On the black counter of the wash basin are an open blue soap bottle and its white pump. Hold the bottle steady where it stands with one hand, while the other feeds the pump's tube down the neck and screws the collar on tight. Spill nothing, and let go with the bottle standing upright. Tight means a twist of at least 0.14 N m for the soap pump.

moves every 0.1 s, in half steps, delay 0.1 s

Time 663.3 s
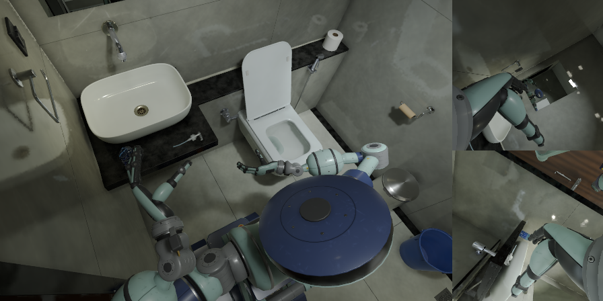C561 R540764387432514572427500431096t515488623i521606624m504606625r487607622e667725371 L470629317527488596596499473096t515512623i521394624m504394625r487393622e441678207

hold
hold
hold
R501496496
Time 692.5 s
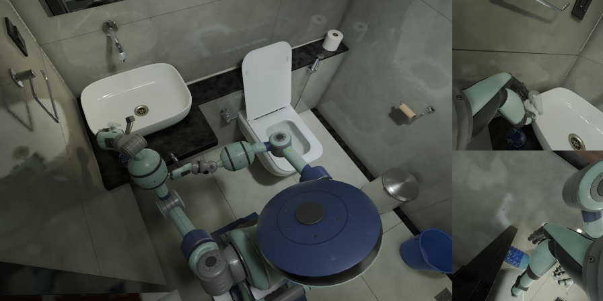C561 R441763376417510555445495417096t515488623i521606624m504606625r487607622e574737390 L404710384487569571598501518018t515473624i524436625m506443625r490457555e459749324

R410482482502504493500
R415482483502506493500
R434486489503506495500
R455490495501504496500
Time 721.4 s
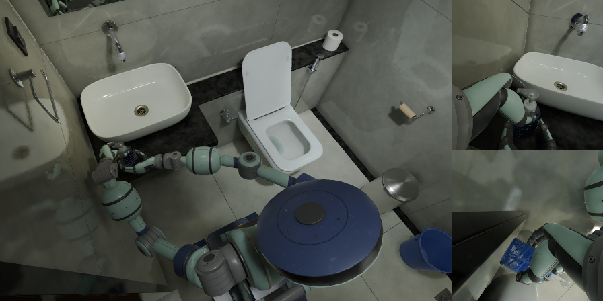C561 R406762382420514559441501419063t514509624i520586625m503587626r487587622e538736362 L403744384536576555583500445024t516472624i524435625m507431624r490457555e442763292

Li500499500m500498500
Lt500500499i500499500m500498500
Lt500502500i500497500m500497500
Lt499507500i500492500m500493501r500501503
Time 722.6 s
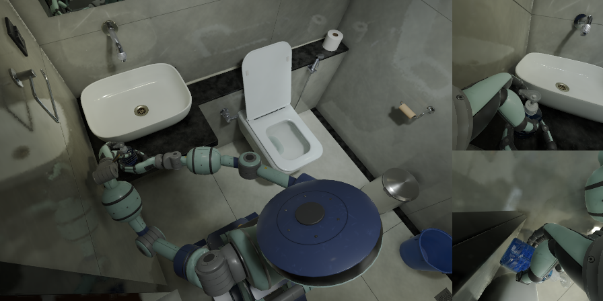C561 R406762382420514559441501419063t515509624i520586625m503587625r487587622e539736363 L403744384535576556585500447055t515488624i524419625m507417625r490460565e443763292

L508500498500434500500
Rt502530495i501484499 L509500495500428500500
L511498496500428500500
L512496498500428500500
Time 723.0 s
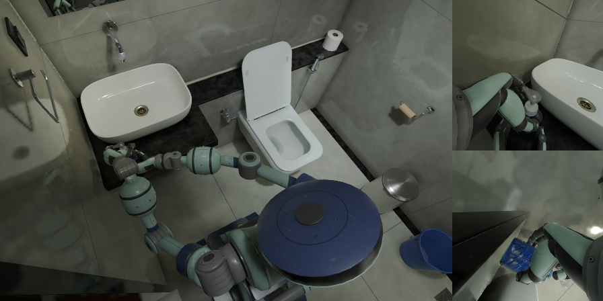C561 R406762382420514559441501419063t515509624i520586625m503587625r487587622e539736363 L403745384509575565599500487054t515488624i524419625m507418625r490460566e449768296

L513498500498430501500
L513496502499438503500e527476559
L513496502499452503500
L508498500500474500500
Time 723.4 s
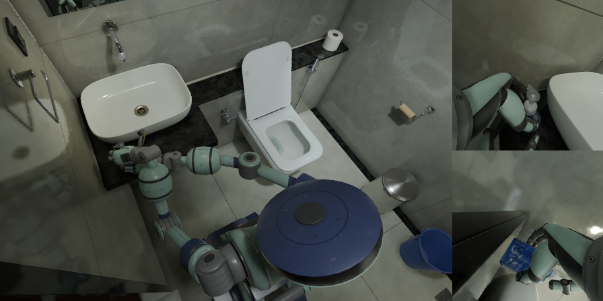C561 R406762382420514559441500419063t515509624i521586625m504587626r487587622e539736362 L404744384471575559590500544054t515488624i524419625m507418625r490460566e457766308

hold
hold
hold
Lt500498500i500502500m500502500
Lt500495500i500505500m500505500
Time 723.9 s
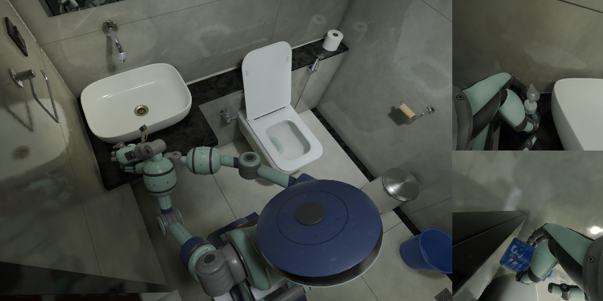C561 R406762382420514559441500419063t515509624i521586625m504587625r487587622e539736363 L405744384465575556584500554054t515488624i524419625m507419625r490460566e458765311

Lt500495500i500505500m500505500
Lt500496500i500505500m500505500
Lt500496500i500505500m500505500
Lt500496500i500505500m500505500
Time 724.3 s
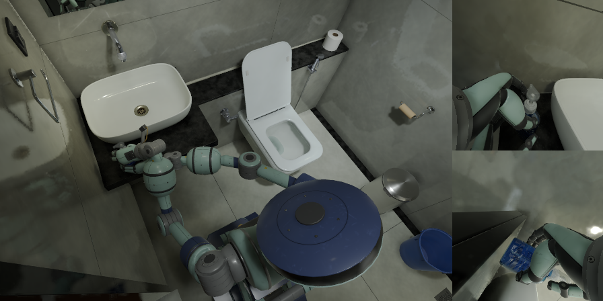C561 R406762382420514559441500419063t515509624i521586625m504587625r487587622e539736363 L405744384465575556584500554043t515482624i524425625m507425625r490460566e458765311

Lt500496500i500505500m499500500
L502498499t500496500i500505500
Lt500496500i500505500
Lt500496500i500505500
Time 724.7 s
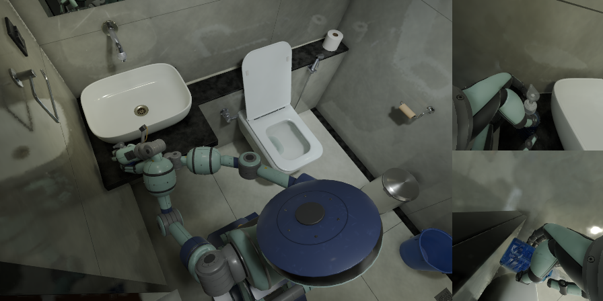C561 R406762382420514559441500419063t515509624i521586625m504587625r487587622e539736363 L404744384465575556584500554035t515478624i524431625m506425626r490460566e458765311

Lt500496500i500505500m501501500
Lt500496500i500506500
Lt500498499i500502499m500502499
Lt500490497i499505498m500506498r500500498
Lt501483495i498509497m499509498r500500497
Lt501481495i498510497m500510498r500500497
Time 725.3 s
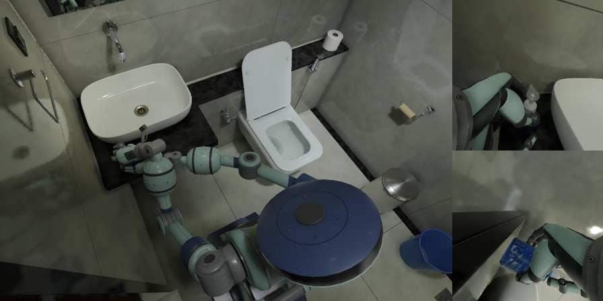C561 R406762382420514559441500419063t515509624i521586625m504587625r487587622e539736363 L405744384465575556584500554030t515475624i524435626m506425625r490460566e458765311

L501498497500502500500m500510497r500500497
L499500496500518500500r500500497
L496500495500538500500i499510497r500500497
L494502494499554498500r500500497
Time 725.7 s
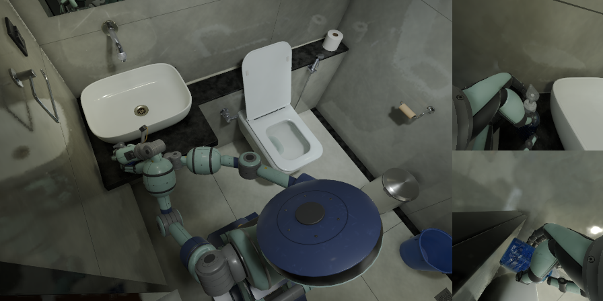C561 R406762382420514559441500419063t515509624i521586625m504587626r487587622e539736363 L405744384466575556586500552028t515473624i523436625m507425625r490460562e458765310

L490502495499566498500e468510451
L490500495502572499500r500499498e460504447
L490500495502574499500m499506499r500499498
L491500497502574499500
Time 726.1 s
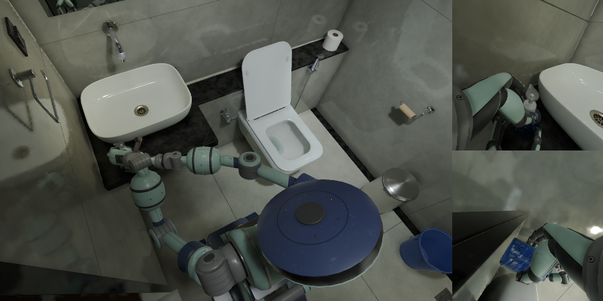C561 R406762382420514559441500419063t515509624i521586625m504587626r487587622e538736362 L404744384496576565600501505026t516473624i524436625m507429624r490459558e451768299

L491500497502570499500t501481494r500499499
L491498497502558499500
Rt503530495m501489498r499496500 L491498497502546499500
L494498495500526500500t501483495i498512497m500503500r499499499
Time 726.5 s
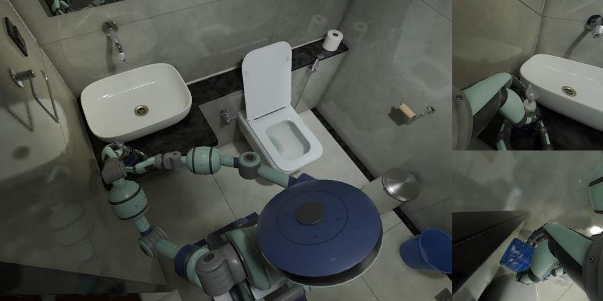C561 R406762382420514559441501419063t515509624i521586625m504587626r487587622e538736363 L404744384529576559589500455024t516472624i524435625m506431624r490458556e443765292

L497498497500510500500
hold
hold
L498498494t500487496i498509497m500502499
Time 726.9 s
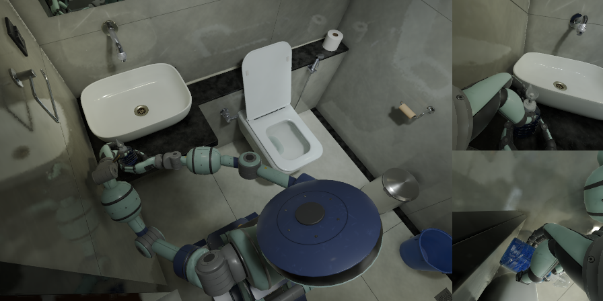C561 R406762382420514559441501419063t515509624i521586625m504587626r487587622e538736362 L404744384536576555583500444024t516472624i524435626m506431625r489457556e442763291

Lt500496499i499503499m500501500
L498496494t500501500i501500500m500499500
L498496494500496500500i501500500
L501498496500478500500i500499500m500498500
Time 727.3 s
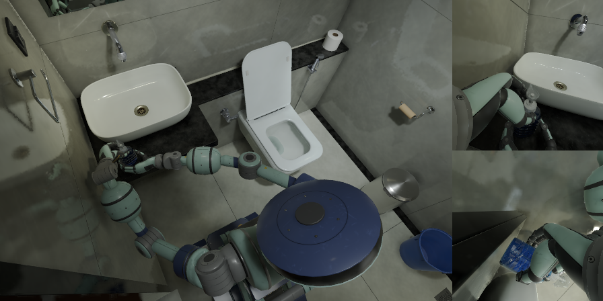C561 R406762382420514559441501419063t515509624i521586625m504587625r487587622e538736363 L403744384536576555583500445027t516474624i524434626m506431625r489457556e442763291

L505502496500458500500t500500499m500498500
L510500497500440500500t500502500i499497500m500497500
L512500498500430500500t500506500i500492499m500493500r500501503
L510498499500434500500t500507500i500491499r501501505
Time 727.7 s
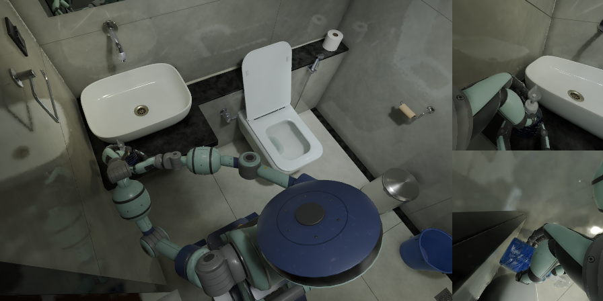C561 R406762382420514559441500419063t515509624i521586625m504587625r486586622e538736363 L403744383515575564597500477032t516477624i524432626m506427625r489457556e445766292

L508498500500450500500i500494499m500497500r501501505
L506498498500472500500t499502500i500498500m500501500r500501506
L504498499500490500500r500501505
Lr500501504
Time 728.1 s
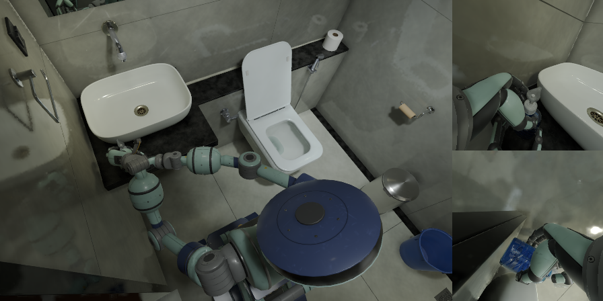C561 R406762382420514559441500419063t515509624i521586625m504587625r486587622e539736363 L404744383495575566600500508044t515482624i524424625m506424625r490459563e451768298

L501500497
Lt500499500i500501500
Lt500495500i500505500m500504500
hold
Li500505500m500504500
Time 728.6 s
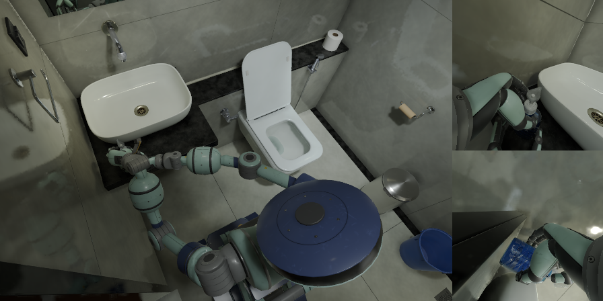C561 R406762382420514559441500419063t515509624i521586625m504587625r486587622e539736363 L404744383494575566600500508040t515481624i524426625m506425625r490460566e451768299

Lt500497500i500505500m500504500
Rt503530495m500489498r501496500 Li500505500m500504500
Lt500497500i500505500m500499500
Lt500497500i500505500
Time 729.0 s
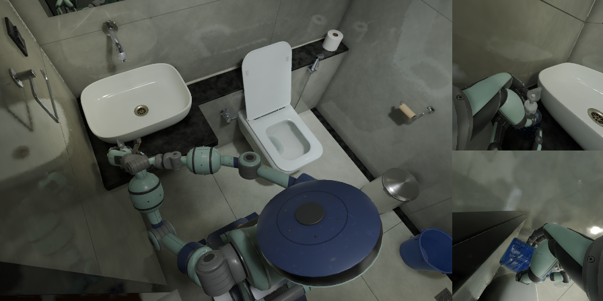C561 R406762382420514559441500419063t515509624i521586625m504587625r487587622e539736363 L404744383494575566600500508031t515477624i524433625m506429625r490460566e451768299

Lt500501500i500505500m500499500
Lt500498500i499501500m500501500
Lt501491498i499504498m500504499r500500498
Lt501484496i499507497m500507498r500500497
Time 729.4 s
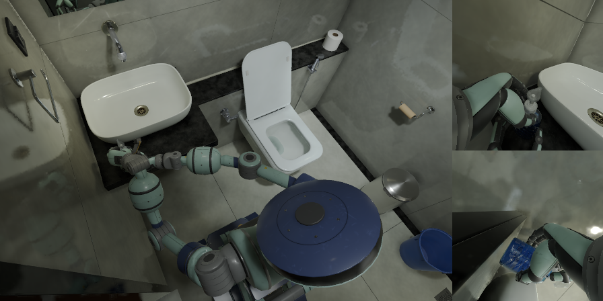C561 R406762382420514559441500419063t515509624i521586625m504587625r487586622e539736363 L404744383494575566600500508029t515476624i524436626m506428625r490460566e451768299

L501498497500502500500t501483496i499509497m500508498r500500497
L499498498500520500500m499509498r500500497
L496500499500540500500t502483496r500500497
L491500499500560500500i498509497m499510497r500500497
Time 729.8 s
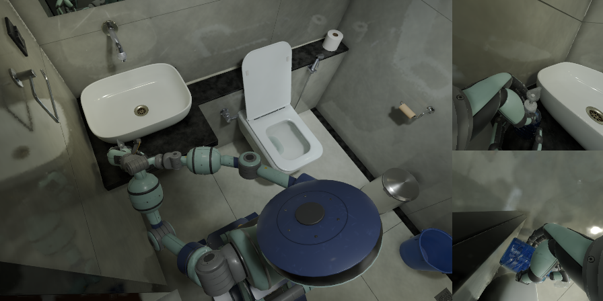C561 R406762382420514559441500419063t515509624i521586625m504587625r487586622e539736363 L404744384496575566600501505026t515474624i524436625m507429625r490460563e450768298

L491500499499572498500t502482495i498509497r500499497
L491500499501566497500t501482495r500499497
L494498500502550499500m500507498
L497498497502528499500i499510497r500499498
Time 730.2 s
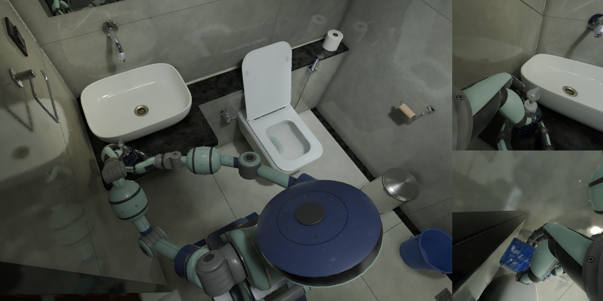C561 R406762382420514559441501419063t515509624i521586625m504586625r487586622e539736363 L403745384529576558590500456025t516474624i523436625m506432624r490459558e443765291

L499498496
hold
hold
Lt500491498i499505499m500503499
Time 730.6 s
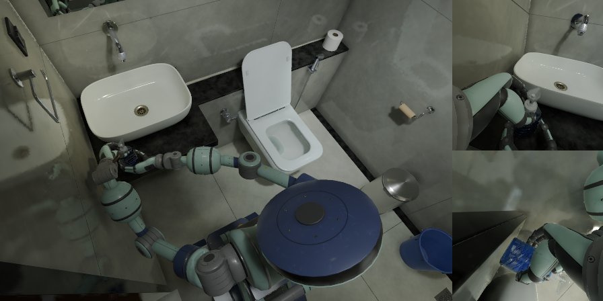C561 R406762382420514559441501419063t515509624i521586625m504587625r487586622e539736363 L403745384536575555584500445024t516474624i524436625m506432624r490458556e442763291

L499496496t501500500i499500500m500501500
Lt500501500i500499500m500499500
L498496494500498500500
L503498495500482500500t500500499i500499500m500498500
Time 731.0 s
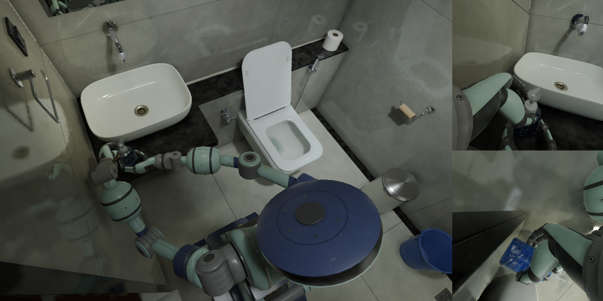C561 R406762382420514559441501419063t515509624i521586625m504587625r487586622e539736363 L403744384536575555584500445027t516476624i524435625m506432624r490458556e442763291

L507500496500464500500t500501500m500498500
L510502499500446500500t500504500i500495500m500495500r500500501
L510502499500434500500t500506500i500491500m500493501r500501505
L512500498500428500500m500495501r500502506
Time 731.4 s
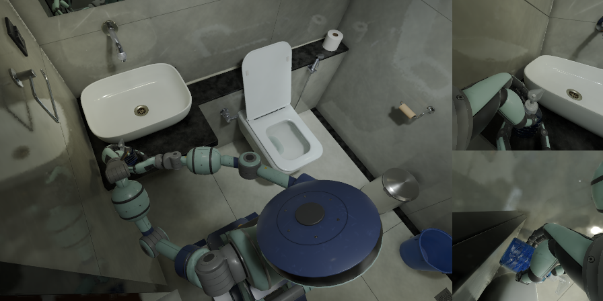C561 R406762382420514559441501419063t515509624i521586625m504586625r487586622e539736363 L403745383521575562595500468031t516477624i524433625m506429624r490458556e445766292

L512498498500428500500m500498501r500502506
L513498500500428500500r500501505
L511498503498428501500t499500500e532478568
L509496503498440501500e525472559
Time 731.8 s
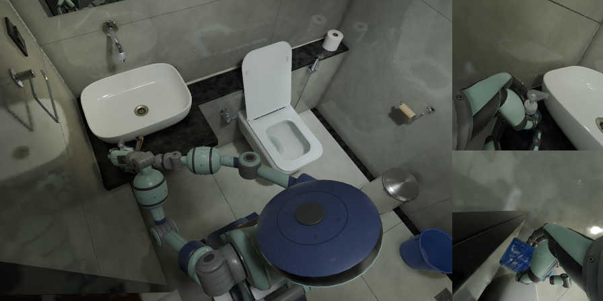C561 R406762382420514559441501419063t515509624i521586625m504586625r487586622e539736363 L404745383482575564596500528042t516482624i524425625m506424625r490460565e453768302

L509496501500452500500e522474550
L506500498500474500500
L501500497498492501500r500500501
hold
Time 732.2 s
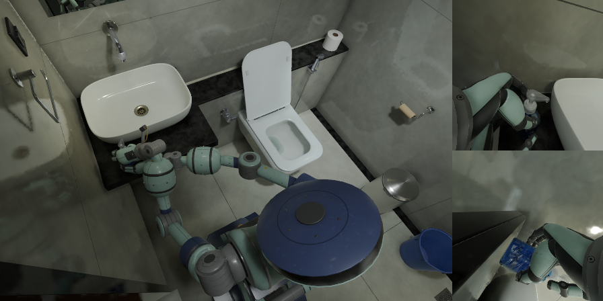C561 R406762382420514559441500419063t515509624i521586625m504587625r487586622e538736362 L405745384464575556584500554042t515482624i524425625m506424626r490460565e457764310

L502498499500500500500
Lt500499501i500502500m500502500
Lt500496501i500505500
Lt500495500i500505500m500501500
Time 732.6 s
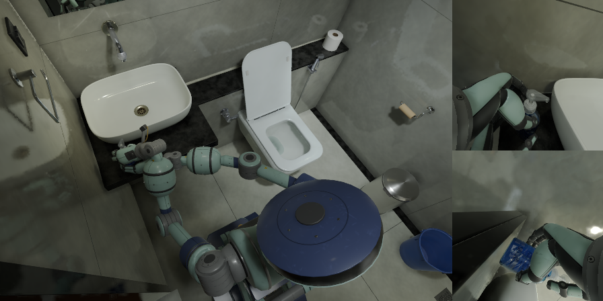C561 R406762382420514559441500419063t515509624i521586625m504586625r487586622e539736362 L405744384464575555584501554041t515482625i524426625m506424626r490460566e457764310

Lt500494500i500505500
Ri499484499 Lt500494500i500505500
Li500505500
Lt500495500i500505500
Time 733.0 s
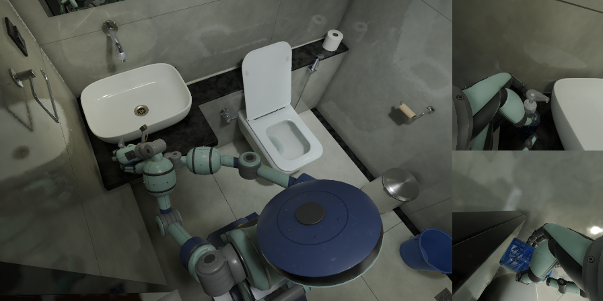C561 R406762382420514559441500419063t515509624i521586625m504586625r487586622e539736362 L405744384464575555584501554031t515475625i524433625m506424626r490460566e457764310

Lt500500499i500503500
Lt501492498i499504499m500505499r500500499
Lt501484496i499507498m500508498r500500497
L499500498500502500500t502479494i498510497m500511497
L499500496500518500500r500500497
L496500495500538500500t502479494m499512497r500500497
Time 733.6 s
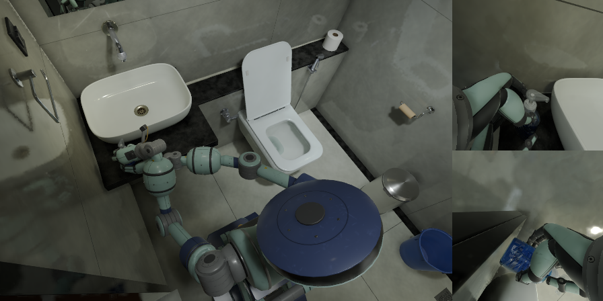C561 R406762382420514559441501419063t515509624i521586625m504587625r487586622e538736362 L405744384464575555585501553028t515473624i524435626m507424626r490460564e457764310

L492502494501554497500r500500497
L490502495501566497500r500500497
L490502495499572498500
L491500497500572500500m500508498r500499497e460494454
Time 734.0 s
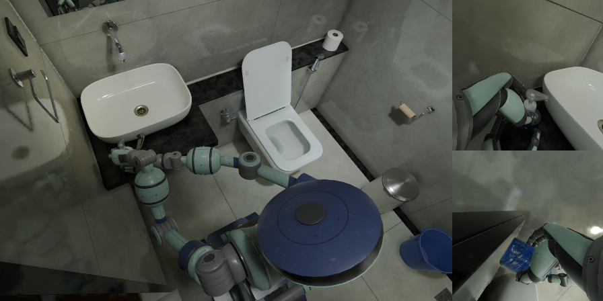C561 R406762382420514559441501419063t515509624i521586625m504587625r487586622e538736362 L404744384488576564598500518027t516473625i523435625m506427625r490460560e453768301

L489502497502572499500
L489500499501572497500
L491498499501562497500t500479494i499510497m499505499r500499499
L493498498502546499500
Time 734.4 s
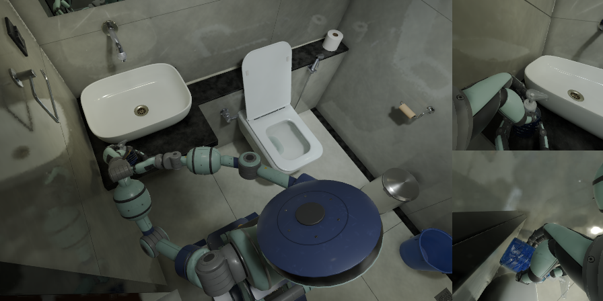C561 R406762382420514559441501419063t515509624i521586625m504587625r487586622e538736362 L404745384523576561593500464025t516472625i523435625m507430624r490459557e444765291

L495498497502526499500
Lt500480493i499511496m500503499r500499499
hold
hold
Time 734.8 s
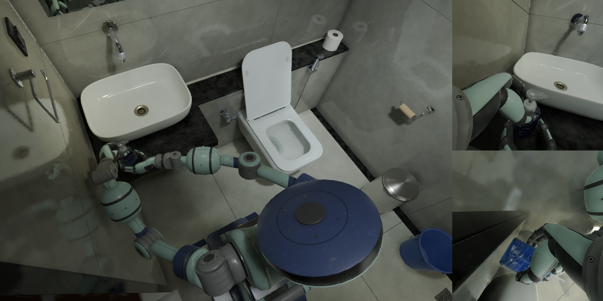C561 R406762382420514559441501419063t515509624i521586625m504587625r487587622e538736362 L403745384536575555583500445024t516472625i524435625m506430624r490458556e441763290

L499498496t500490498i499506499m500502500
L499498496500500500500t500500501i499500500m500501500
L498496494t500501500m500499500
L498496494500496500500i500499500
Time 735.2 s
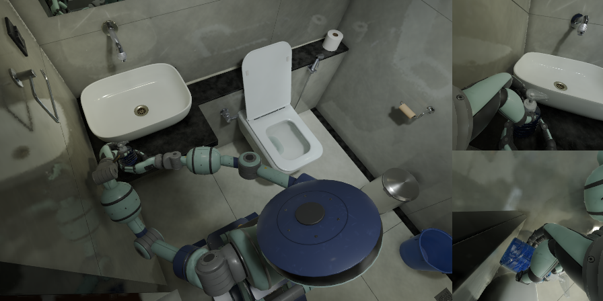C561 R406762382420514559441501419063t515509624i521586625m504587625r487587622e538736362 L403745384536575555583500445026t516473625i524434626m506431625r490457556e441763290

L501498496500482500500t500500499m500498500
L506502498500464500500i500499500m500498500
L510502499500448500500t500504500i500495500m500495500r500501501
L510502499500436500500t499508500i500492500m500492501r500501505
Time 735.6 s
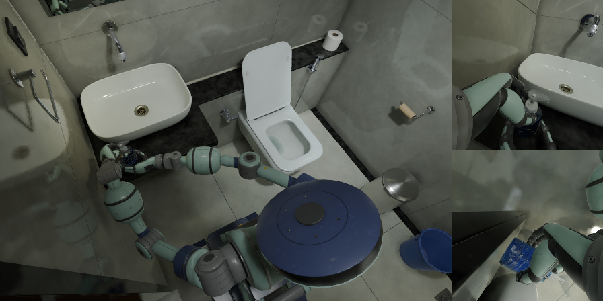C561 R406762382420514559441501419063t515509624i521586625m504587625r487586622e539736363 L403745383528576559590500457030t516475625i524433626m506429624r490457556e443765290

L510500499500430500500t499508500m500494501r500502506
L512498498500430500500t500504500m500498501r500502506
L513496500500430500500t500500499m500501500r500501505
L511498501498432501500t500499500m500502500
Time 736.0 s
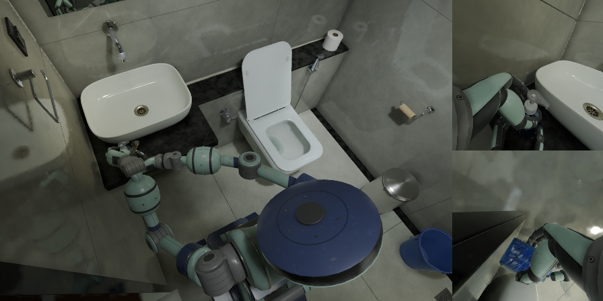C561 R406762382420514559441501419063t515509624i521586625m504587625r487586622e539736363 L404745383496575566600500506045t515483625i524425626m506421626r490460562e450768297

L509498501498442501500m500502500r500500502
L509498501501454502500m500502500
L506498500501474502500r500500501
hold
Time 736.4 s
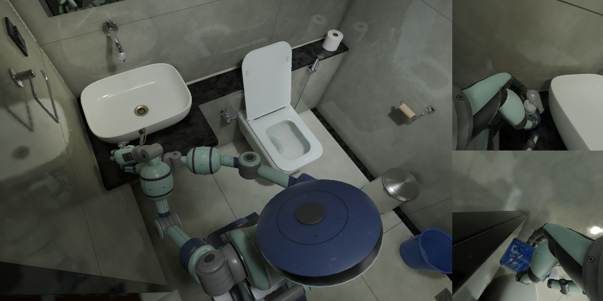C561 R406762382420514559441501419063t515509624i521586625m504587625r487586622e539736363 L404745384468575558588500548043t515482625i524425626m506424626r490460565e457766308

hold
Lt500498500i500502500
Lt500495500i500506500
Lt500495500
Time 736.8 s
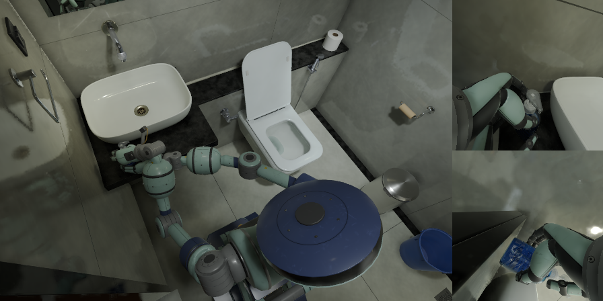C561 R406762382420514559441501419063t515509624i521586625m504587625r487586622e539736363 L404745384466575557586500551041t515481625i524426626m506424626r490460566e457765309

Lt500495500i500506500
Lt500495500i500506500
Lt500495500i500506500
Lt500495500i500506500
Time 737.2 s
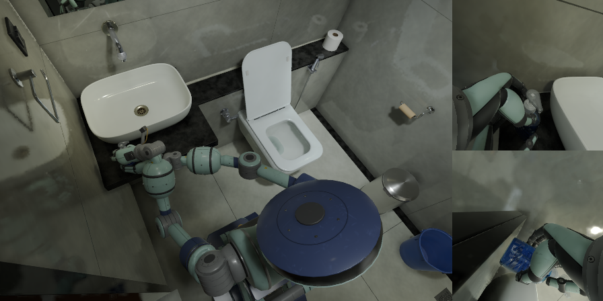C561 R406762382420514559441501419063t515509624i521586625m504587625r487586622e539736363 L404745384466575557586500551031t515475625i524434626m506424626r490460566e457765309

Lt500498499i500502499
Lt500491497i499505498m500505498r500500499
Lt501483495i498508497m500509497r500500497
L501498497500502500500t501479494i498510497m500511497
L499498496499516498500t501483496i499508498m500509498r500500497
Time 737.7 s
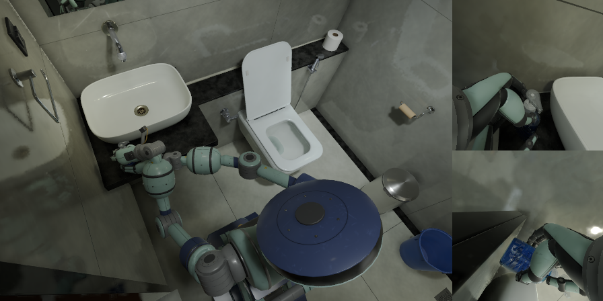C561 R406762382420514559441501419063t515509624i521586625m504587625r487586622e539736363 L404745384466575557586500550028t516473624i524436625m506424625r490460564e457765309

L496500495499536498500t500487496i499507498m500508498r500500497e481504474
L494500495500552500500m500507499r500500497
L492500494500564500500t500484496i499508498m499507499r500500497
L490500495500570500500t501482495i499509497m499506499r500499497
